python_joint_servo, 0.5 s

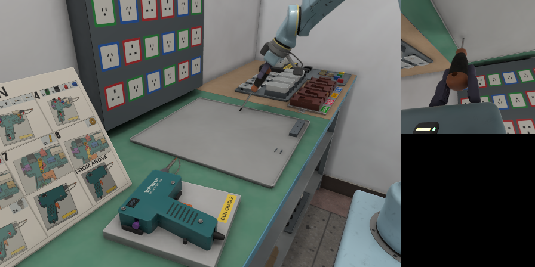R joints 52 30 15 100 12 37 -68, 533 -325 155, 47 2 -88, -5 100 0, 29. Torso joints 412. Base. Camera 199 555 414, 48 -75 -46, -84 -55 1
arm.servo_j([0.904, 0.518, 0.269, 1.750, 0.205, 0.640, -1.187])
arm.gripper.move(0.029)
torso.move(0.412)
base.move(0.000, 0.000, 0.000)

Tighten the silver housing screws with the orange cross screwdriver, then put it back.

arm.servo_j([0.827, 0.525, 0.159, 1.759, 0.058, 0.739, -1.122])
arm.gripper.move(0.000)
